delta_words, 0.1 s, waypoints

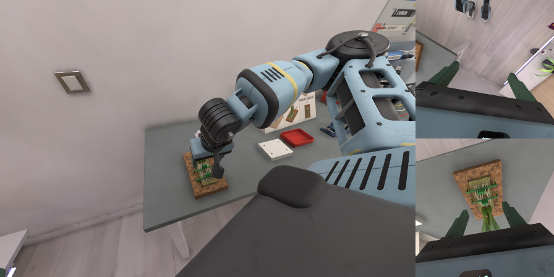R -2 354 306, -13 95 30, -94 -3 -33, 75. L -259 191 -26, 0 100 0, -77 0 -64, 110. Base. Head -40 40. Camera 475, 0 64 77, 100 0 0

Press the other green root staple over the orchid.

R right 14 up 36 near 36 tipaway 0 open 10 L near 1 B500500500 E501500
